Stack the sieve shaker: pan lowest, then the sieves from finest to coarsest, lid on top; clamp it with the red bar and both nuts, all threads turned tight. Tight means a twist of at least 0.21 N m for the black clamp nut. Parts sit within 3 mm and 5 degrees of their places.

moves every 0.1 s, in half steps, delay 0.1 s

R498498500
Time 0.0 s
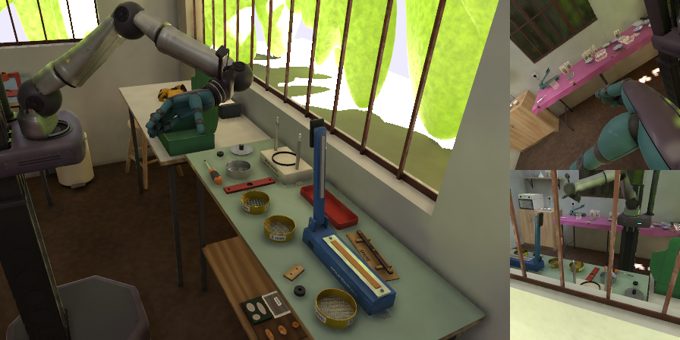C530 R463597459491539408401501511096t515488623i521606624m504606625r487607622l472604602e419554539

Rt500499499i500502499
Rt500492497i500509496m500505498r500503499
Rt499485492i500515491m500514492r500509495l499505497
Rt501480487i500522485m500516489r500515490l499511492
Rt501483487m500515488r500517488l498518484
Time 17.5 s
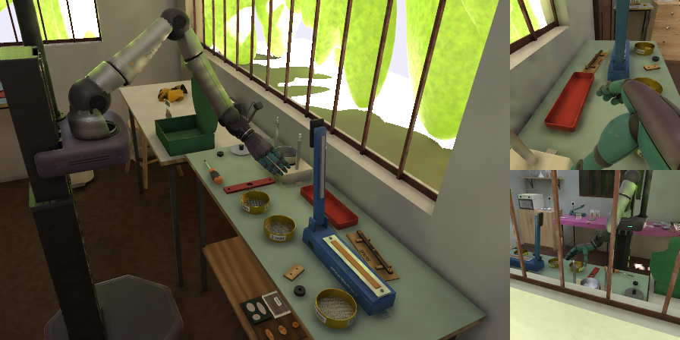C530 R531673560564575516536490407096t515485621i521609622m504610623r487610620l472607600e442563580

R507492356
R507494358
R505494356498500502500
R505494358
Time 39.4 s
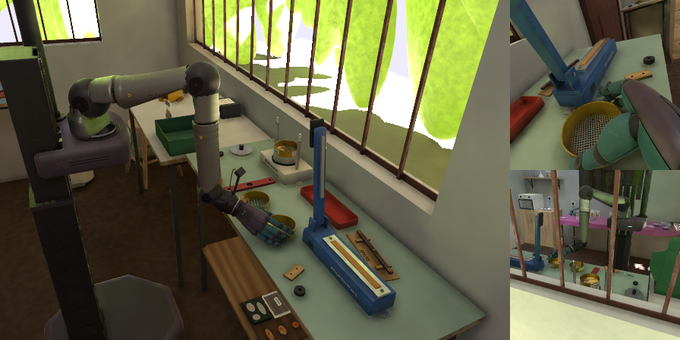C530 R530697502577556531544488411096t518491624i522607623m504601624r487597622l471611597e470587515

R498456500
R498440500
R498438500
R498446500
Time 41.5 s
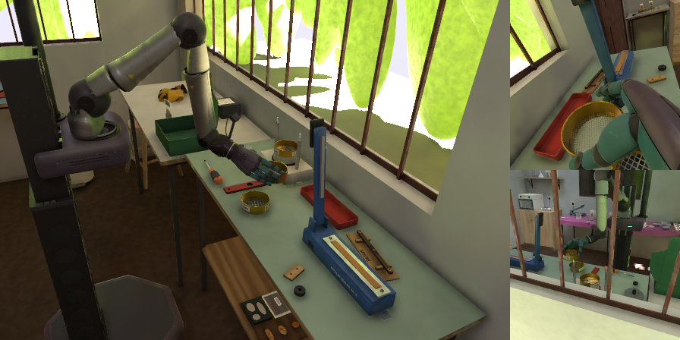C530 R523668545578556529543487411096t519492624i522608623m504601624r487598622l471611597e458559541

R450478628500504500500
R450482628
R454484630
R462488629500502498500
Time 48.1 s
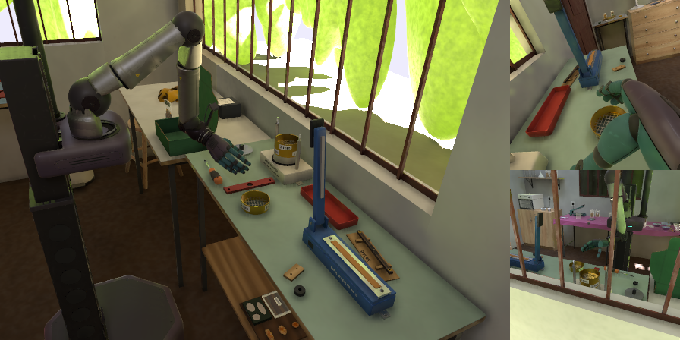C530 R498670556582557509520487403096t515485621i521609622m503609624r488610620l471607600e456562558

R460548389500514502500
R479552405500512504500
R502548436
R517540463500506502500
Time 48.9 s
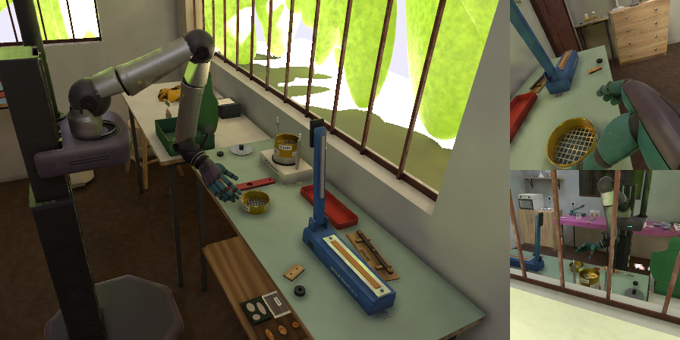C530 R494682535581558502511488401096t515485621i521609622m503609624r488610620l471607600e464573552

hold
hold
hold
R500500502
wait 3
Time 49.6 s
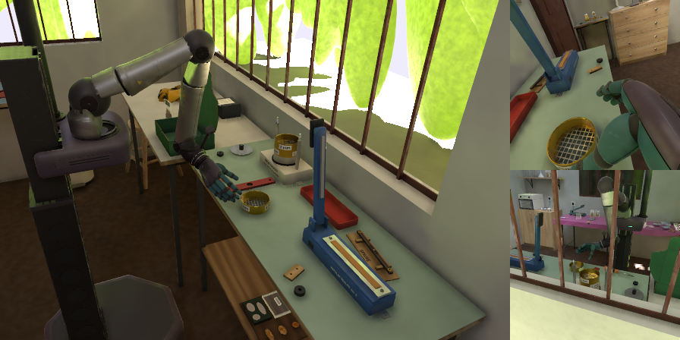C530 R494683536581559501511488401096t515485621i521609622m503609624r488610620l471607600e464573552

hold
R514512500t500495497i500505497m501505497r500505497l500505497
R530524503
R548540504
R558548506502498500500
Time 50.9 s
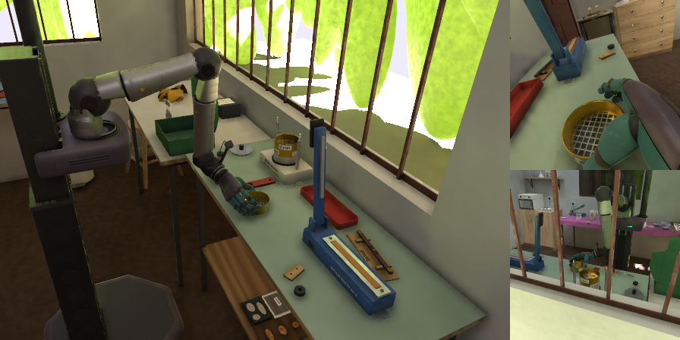C530 R510697538581559502511488401096t515480618i521614620m504614621r488614618l471612597e468586552

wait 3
Rt499500501i501498502m500498502r500498502
Rt500507503i501498501m499494501r499494502
Rt500510504i501498501m499494501
Rt501504502i500498501m499494501r499494502
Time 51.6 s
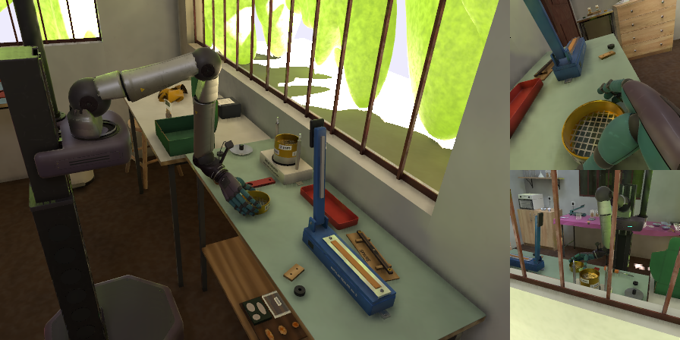C530 R510697537581559502511488401096t515481619i522612621m504612622r487612619l471612597e468586552

Rt501502501i500498501m500494501r500494502
Rm500494501r500494502
Rt500502501i500498501m500494501r500494501
Rt500504501i500498501m500494500r500494501
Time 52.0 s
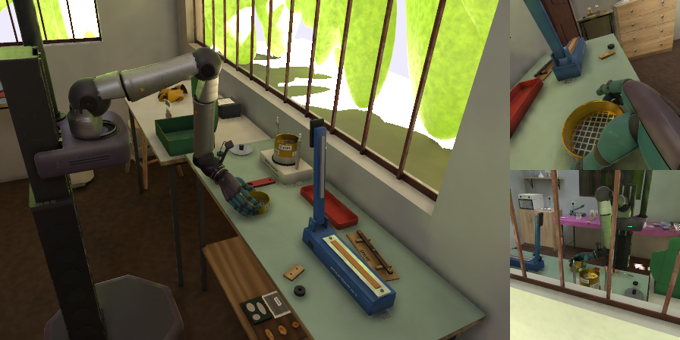C530 R510697537581559502511488401096t516487622i522610622m504604623r487604621l471612597e468586552

Rt501505501i500498501m500494500r500494501
Rt501506501i500498501m500494500r500494501
Rt502511502m501494500r501494501
Rt502514502r501494501
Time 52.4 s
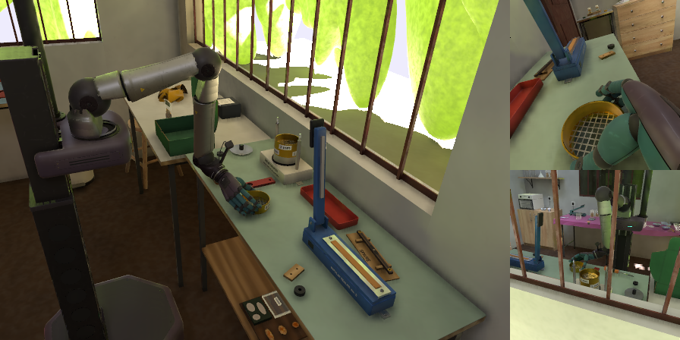C530 R510697537581559502511488401096t517490623i522608623m503600623r487598622l471612597e468586552

Ri500501500
Rt500514502
R498490500i500502499
R498476500t498513502i500503499
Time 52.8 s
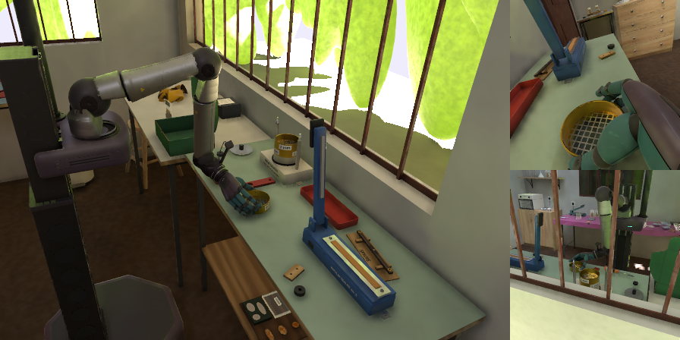C530 R510697538581559502511488401096t520492623i522608623m504601623r487597623l471612597e468586552

R498456500
R500442498
R498438498
R498446498
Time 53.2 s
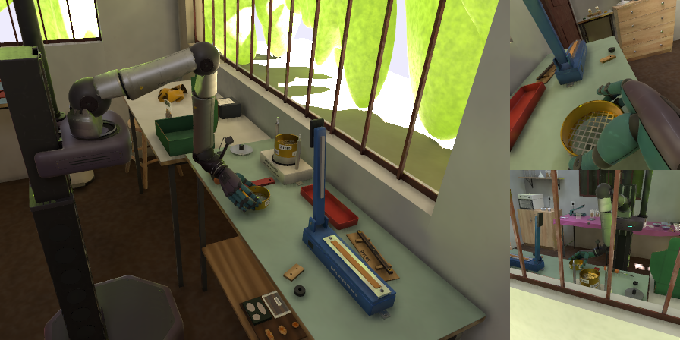C530 R510691538581559502511488401096t519492623i522611622m504601623r487597623l471612597e467581552

R498462498
hold
hold
hold
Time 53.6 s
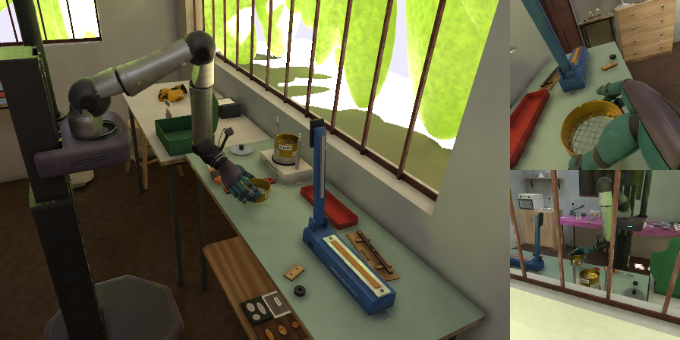C530 R510684538581559502511488401096t519492623i522611622m504601623r487597623l471612597e464574550

hold
R499486520500496500500
R498472544500492500500
R497452576498486500500
R495440598498480500500
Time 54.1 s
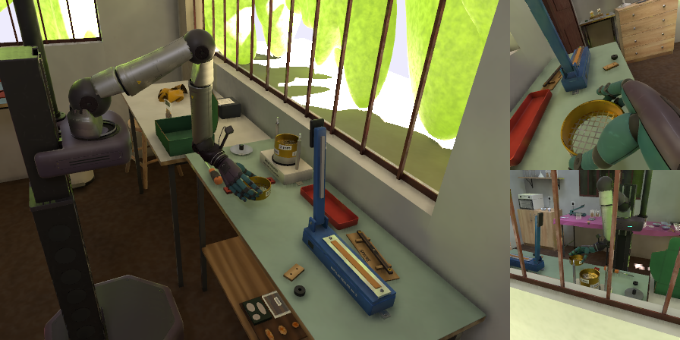C530 R510683540581559504513488402096t520493624i522611622m504602623r487598623l471612597e463572551

R494434612498478500500
R492432616498478500500e459450525
R490432618498480500500
R488432618498480500500
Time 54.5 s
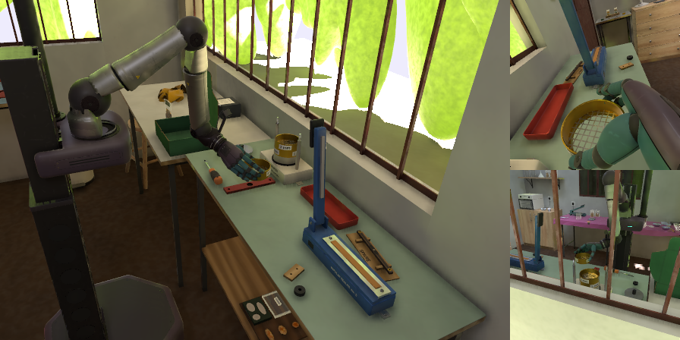C530 R510673558580559512524487404096t520494624i522611622m504603623r487599622l471612597e457564557

R490432620500480500500
R496434618500482500500
R512444612500486500500
R527456599500488500500
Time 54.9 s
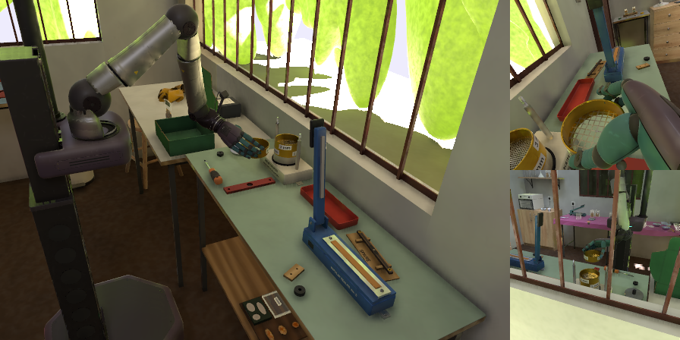C530 R508662578578559520534486407096t520495624i522611622m504603623r487599622l471612597e450557560

R539472575
R540486549500494500500
R529494523
R516498507
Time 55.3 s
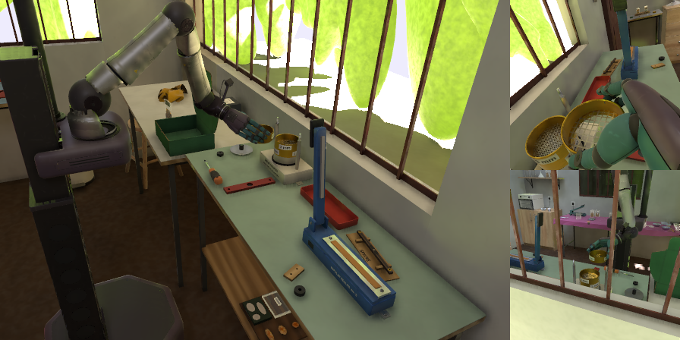C530 R513657592577560524539486409096t520495624i522611622m504603623r487599622l471612597e448556563

hold
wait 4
R498498496
hold
hold
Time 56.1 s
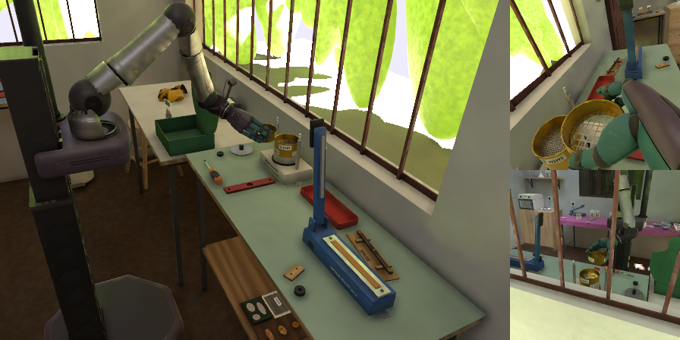C530 R516657594577560524540486409096t520495624i522611622m504603623r487599622l471612597e449557563

hold
R518500505
R539500515
R563504526498500502500
R575504531
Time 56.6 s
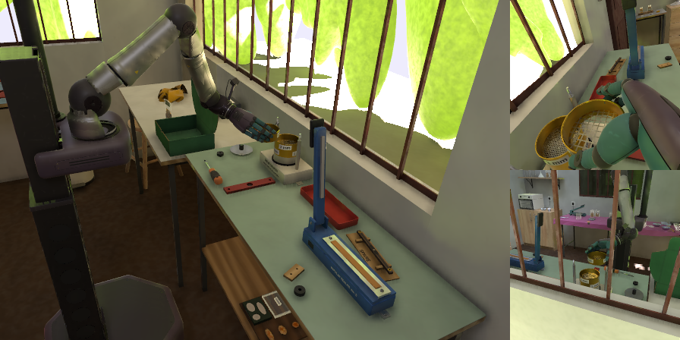C530 R519657595577560524540486409096t520495624i522611622m504603623r487599622l471612597e449558564

R581504535498500502500
R581504535
R573506531498500500500
R561510526498500500500
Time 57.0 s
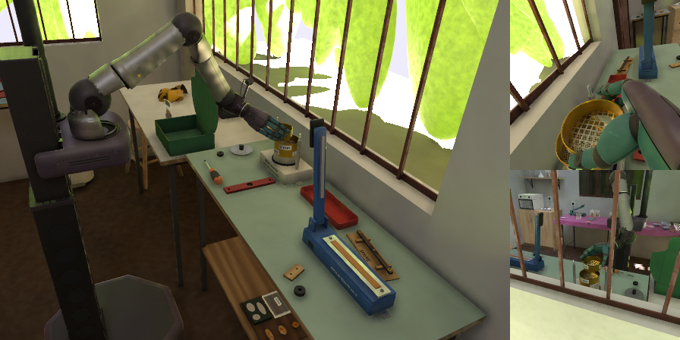C530 R533658601576561524540485410096t520495624i522611622m504603623r487599622l471612597e453564565

R539514515
R520518507
R506518502
R500518500
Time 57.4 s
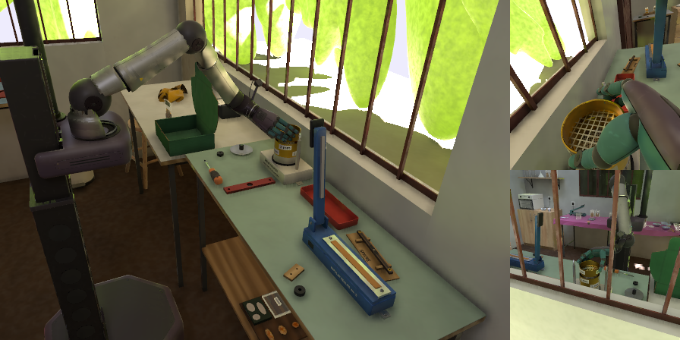C530 R539661604576561523540484410096t520495624i522611622m504603623r487599622l471612597e455570567

R498516498
R498516496
R498512496
hold
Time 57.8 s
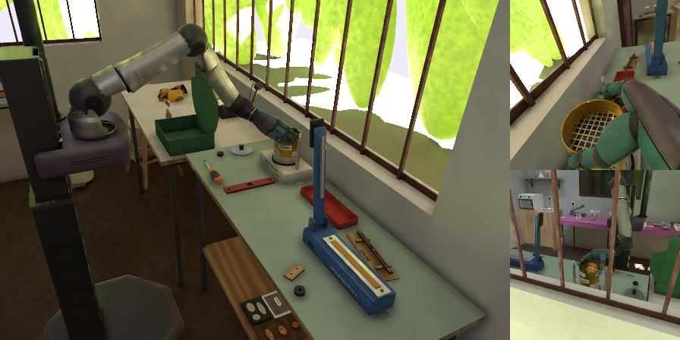C530 R539664604576561523540484410096t520495624i522611622m504603623r487599622l471612597e456572568

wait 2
R500500498t498505501i500501500m500496501r500496501
Rt499500500i499500500m500499500r500500501
Rt500498500i500502499m500502500r500502500l500502498
Rt500496500i500506497m500504500r500503500l500504496
Rt498491498i500510494m500509499r500508498l499507493
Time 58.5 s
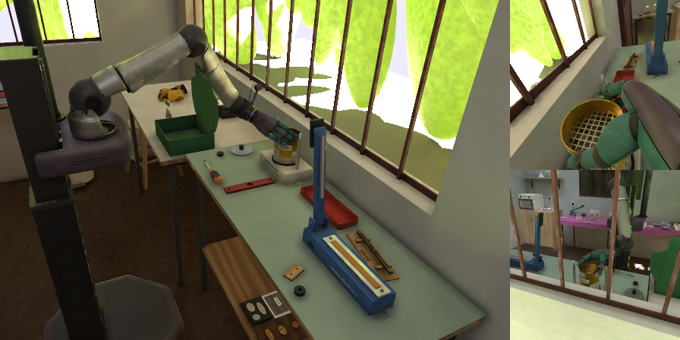C530 R539664604576561523540485410096t521493624i521611622m503605623r487601623l471612597e456573568

R498498498t496490497i500504498m501506500r501508497l500504497
Rt495494497i500496501m501502500r501506498l501498502
Rt496499499i500494503l501496504
Rm500498501l501492506
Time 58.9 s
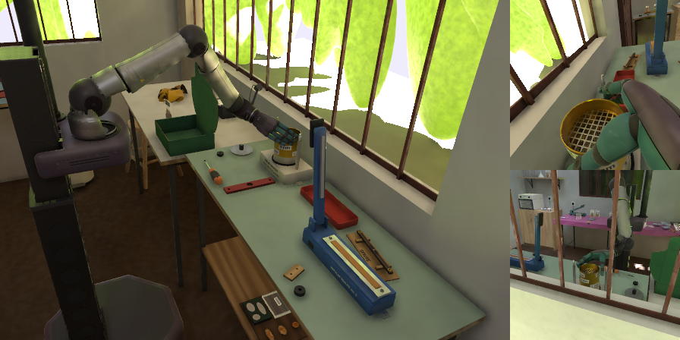C530 R539665604576561523540484410096t518483621i521613621m504612623r487609620l471617592e456573568

Rl500492506
Ri500500499
Ri500499500
hold
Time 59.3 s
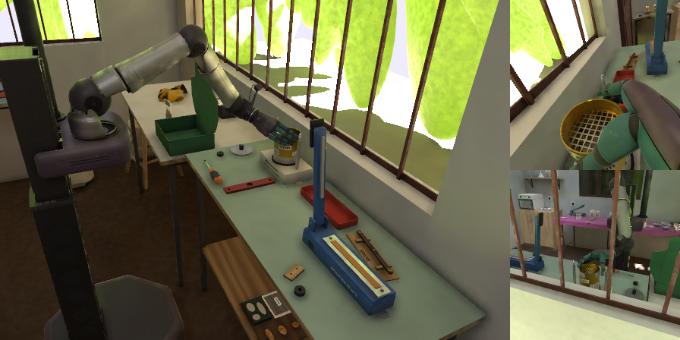C530 R539664604576561523540484410096t516484621i521609623m504610624r487610620l472608600e456573568

hold
R484482491
R469464483
R451442476
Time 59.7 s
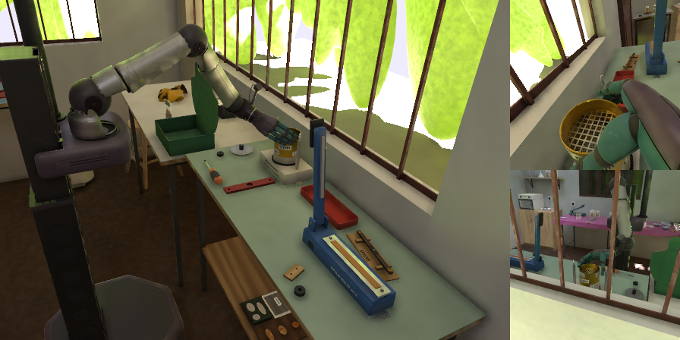C530 R538663604576561523540484410096t516484621i521609623m504610624r487610620l472607600e456573568

R441430472
R445434474
R457446479
R476468487
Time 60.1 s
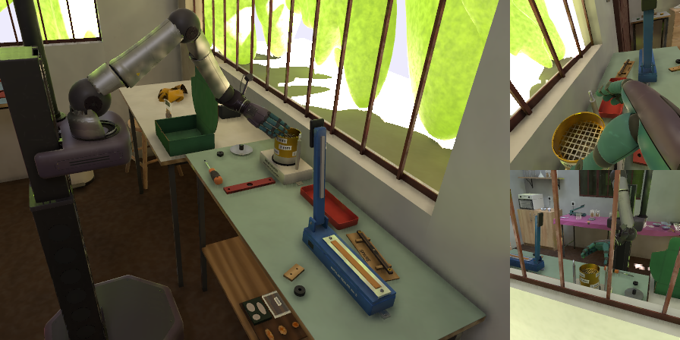C530 R530653600576561523540484410096t516484621i521609623m504610624r487610620l472607600e451561564

R488484492
hold
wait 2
Rt500501500m500499500
Ri498499500m500485500r500493501l500499501
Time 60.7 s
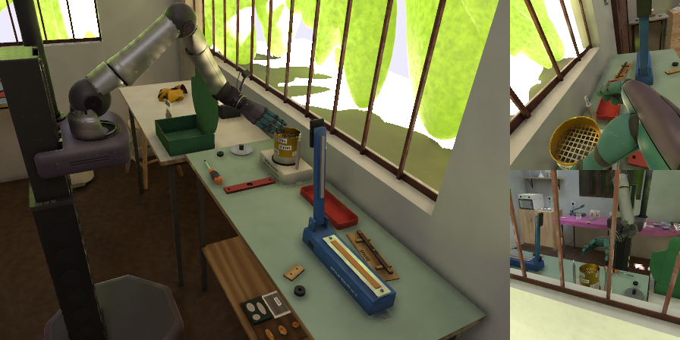C530 R527650599576561523540484410096t516484621i521609623m504610624r487610620l472607600e449557563

Rt500502501i496498501m500453488r500461498l501482506
Rt500502502i495498501m501440465r502435472l505446498
Rt500503502i496498501m502455456r502444452l507435472
Rt500502501m502480465r503471451l506456454
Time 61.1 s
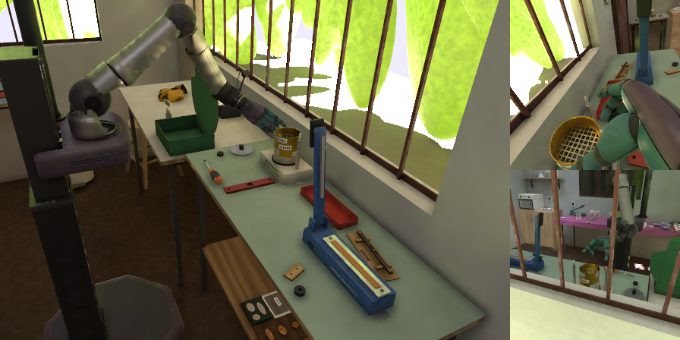C530 R527650599576561523540484410079t515486622i517607623m505554601r488554606l474568605e449557563

Rl502484464
Rm500498493l501499486
Rr500501497l501500498
R488506502502498500500t500511502i500489502r500501498l501501497
